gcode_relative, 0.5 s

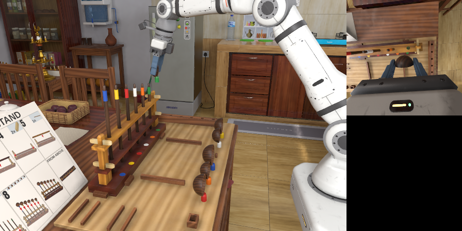R 661 -289 299, 25 -2 -97, -9 -100 0, 48. Base. Camera 393 785 542, 17 -92 -36, -98 -18 -1

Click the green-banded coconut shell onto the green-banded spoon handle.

G91 G1 X30.5 Y-15.8 Z4.6 A0.0 B0.0 C0.0 S38.5
